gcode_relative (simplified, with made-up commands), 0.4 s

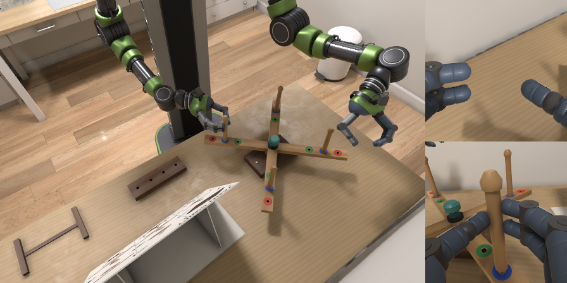R 456 4 150, 92 39 -4, 39 -92 -1, 9, tips 0 -14 145, 12 12 147, -12 12 146. L 733 312 230, 76 -31 -57, -37 -93 0, 44, tips 0 31 129, 12 -30 131, -12 -30 131. Base. Camera 1039 -211 874, -58 17 -80, 33 94 -4

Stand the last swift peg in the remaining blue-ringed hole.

T1 G91 G1 X-0.5 Y0.3 Z-7.8 A0.0 B0.0 C0.0 S0.0
T2 G91 G1 X0.0 Y0.0 Z0.0 A0.0 B0.0 C0.0 S43.9
